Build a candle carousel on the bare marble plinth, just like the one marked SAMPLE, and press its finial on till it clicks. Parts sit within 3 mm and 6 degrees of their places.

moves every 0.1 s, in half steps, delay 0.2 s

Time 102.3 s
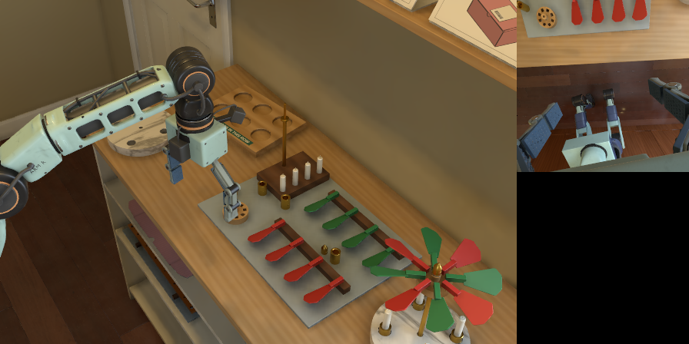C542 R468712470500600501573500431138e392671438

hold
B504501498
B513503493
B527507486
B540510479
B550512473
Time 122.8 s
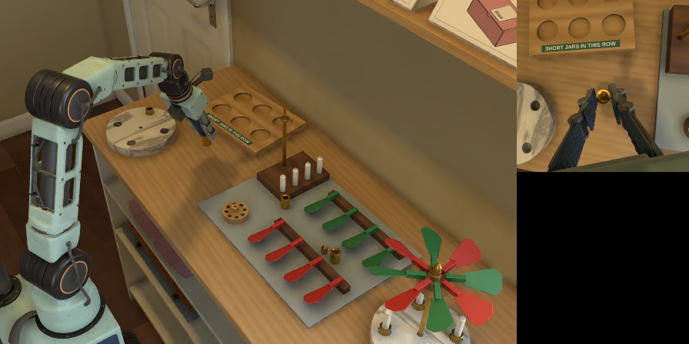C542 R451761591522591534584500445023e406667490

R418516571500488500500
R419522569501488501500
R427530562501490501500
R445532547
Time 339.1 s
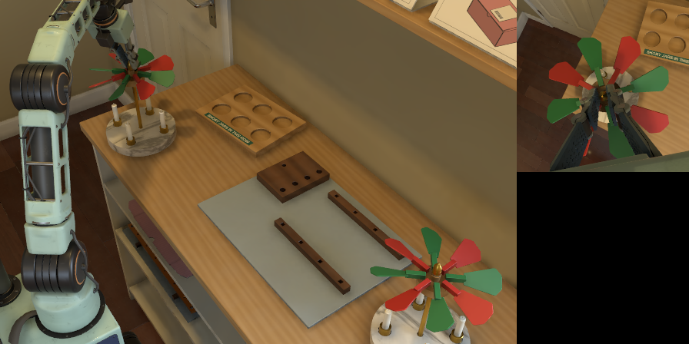C542 R408727617510591540596502472015e393670502

R500518500
R500520500
hold
R499522501
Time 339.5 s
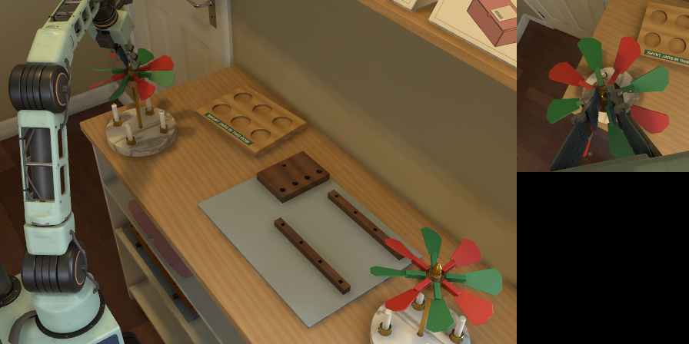C542 R408727617510591541596502472015e393670502

hold
hold
R501522501
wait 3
R500518503
R500514503
R500510500
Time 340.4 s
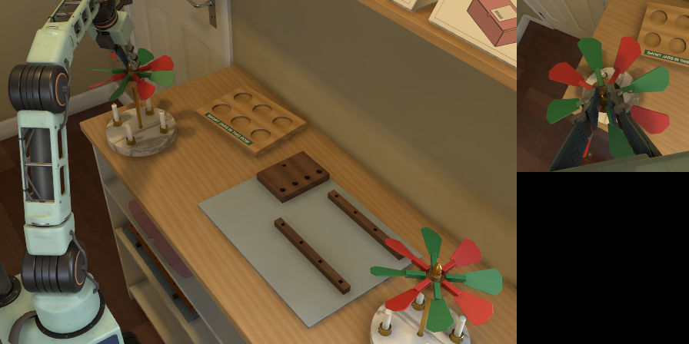C542 R408727617510591541596502472015e393670502

R500506500
hold
R500504500
R500502500
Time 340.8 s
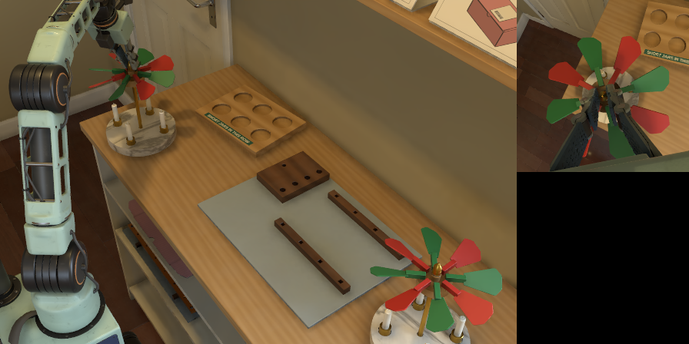C542 R408727617510591540596502472015e393671502

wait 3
R500498500
hold
hold
R500498500500500500513
hold
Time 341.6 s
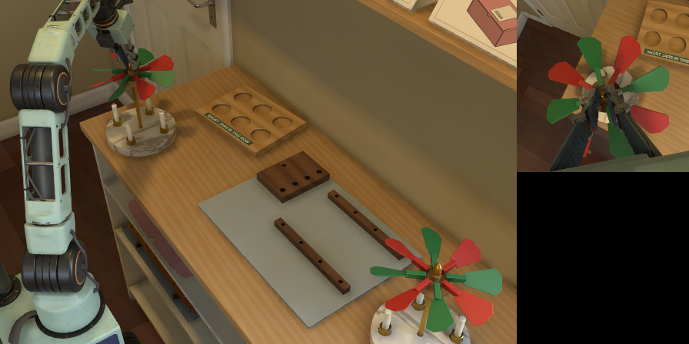C542 R408727617510591539596501472015e393671502

hold
hold
hold
hold
R500484500
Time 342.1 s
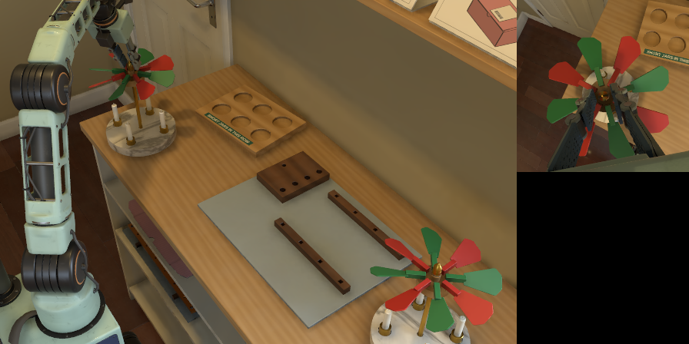C542 R408727617510591539596501472028e393671503

R500472500
R500478500e511502500
Re521500499
Re527500499
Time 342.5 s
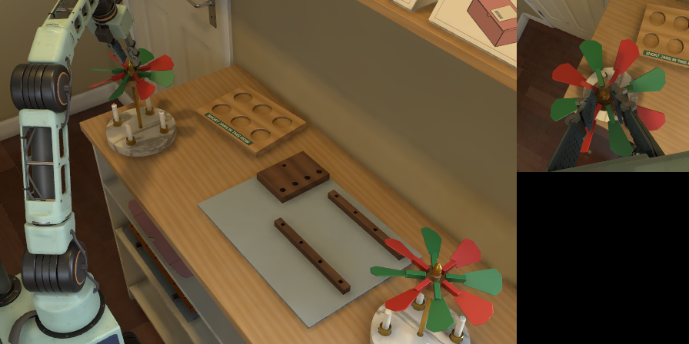C542 R407723617510591540596502472028e394671503

Re527502499
Re527504499
Re527504499
Re528504501
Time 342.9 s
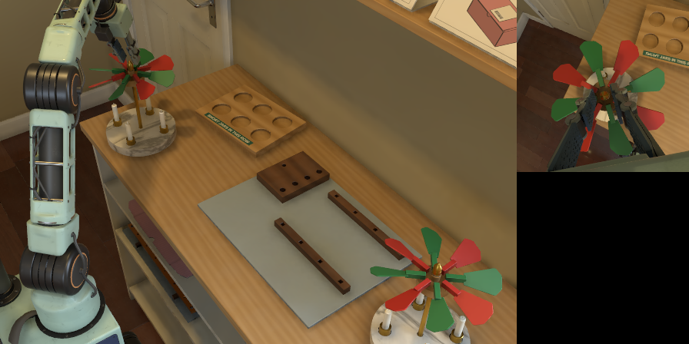C542 R408723617510591539596501472028e400671503

R500502500e528504501
Re530506502
Re531508503
Re532510505
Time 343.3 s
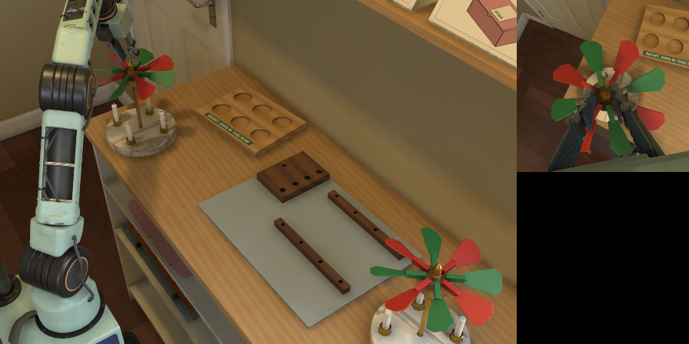C542 R408723617510591539596501472028e406672503

Re532510505
Re534512506
R500500500500500500540e535514508
R500492500500500500540e525512506
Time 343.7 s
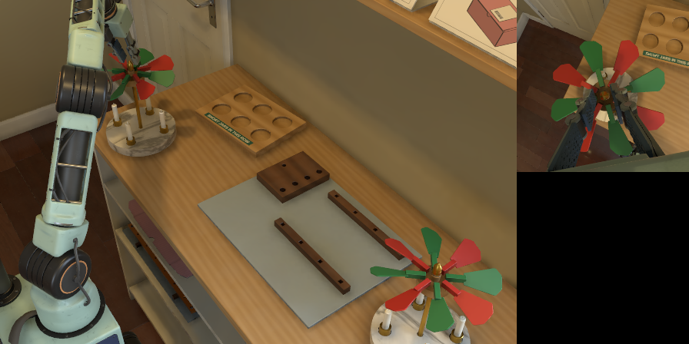C542 R408723617510591539596501472028e413675504

R499478499500500500540e507506504
R493470481500500500540
R488468459500500500540
R483468433500500500540
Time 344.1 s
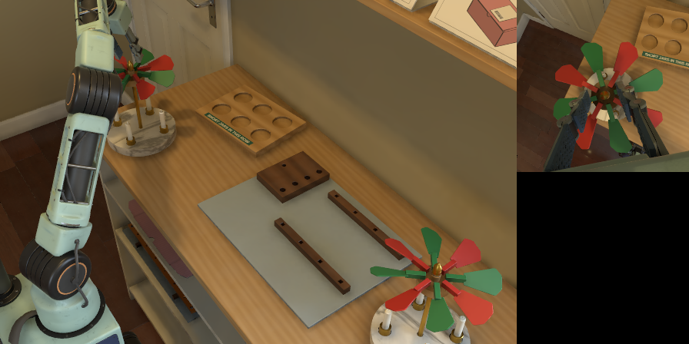C542 R407719616510591540596502472060e416675504

R475470416500500500535
R473472409
R473476409
R476482423
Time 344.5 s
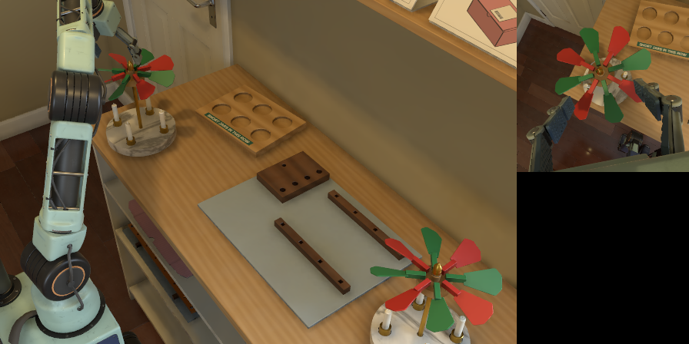C542 R402712597511591541596501472109e409666486

R481486443
R491492470
R499496487
hold
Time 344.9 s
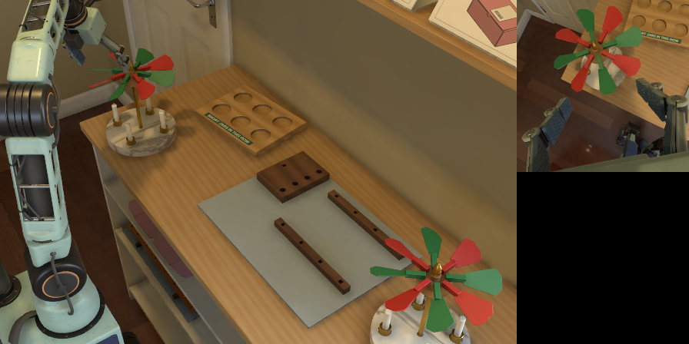C542 R398710587511591540596501472109e394662472

hold
hold
hold
R500500500
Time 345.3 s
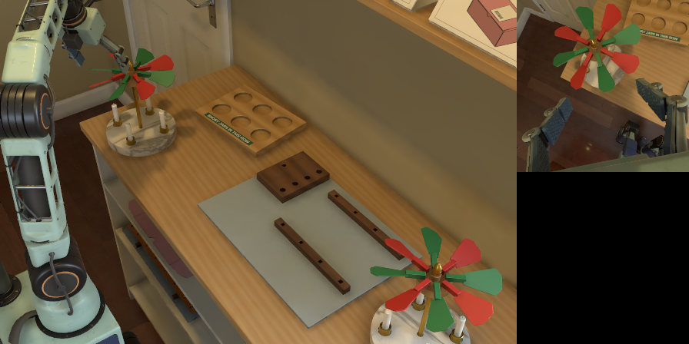C542 R399709586510591540596501472109e394662472

hold
hold
hold
hold
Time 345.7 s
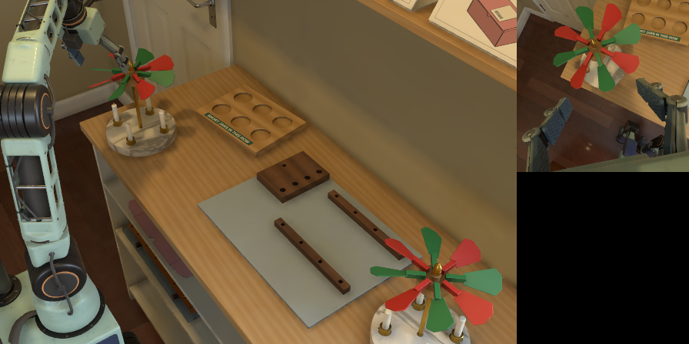C542 R399709586510591540596501472109e394662472

hold
hold
hold
hold
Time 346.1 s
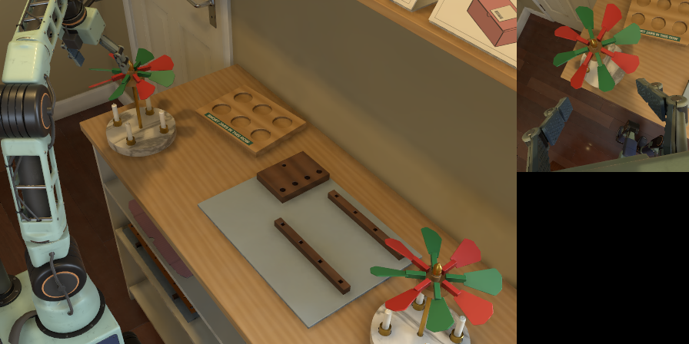C542 R399709586510591540596501472109e394662472

done
